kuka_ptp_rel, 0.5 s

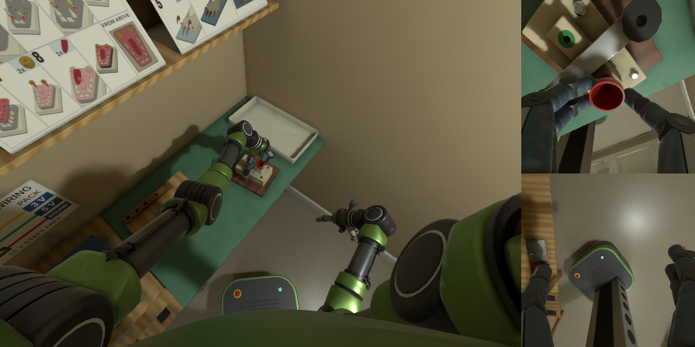R joints 40 -20 112 40 -93 83, 326 -332 107, 6 -4 -100, -54 -84 0, 126, tips 0 -75 146, 12 74 147, -12 74 147. L joints -20 39 41 41 -66 107, 642 -55 132, -4 -2 -100, 15 -99 1, 29, tips 0 24 145, 12 -22 146, -12 -23 146. Torso joints 821. Base. Camera 101 -7 970, 50 -5 -86, -9 -100 0

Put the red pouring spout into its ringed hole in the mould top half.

L: PTP_REL {A1 0.01, A2 0.41, A3 -1.37, A4 0.30, A5 0.71, A6 -0.70}
L: GRIP(14.8)
L: SET_middle({middle_x 0.0, middle_y -0.9, middle_z 0.4})
